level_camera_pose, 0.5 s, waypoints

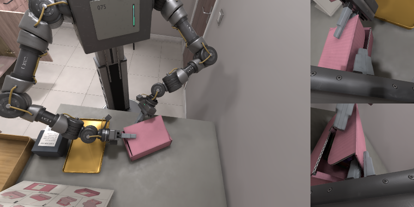R -40 767 339, 98 19 7, 21 -91 -37, 8. L -25 767 418, -48 67 -56, -38 42 82, 0. Base. Camera 874, 7 81 58, 100 -9 0
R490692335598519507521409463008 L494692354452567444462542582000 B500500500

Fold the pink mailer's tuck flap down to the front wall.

R490694336599516507517406470000 L496683357450571450460532586000
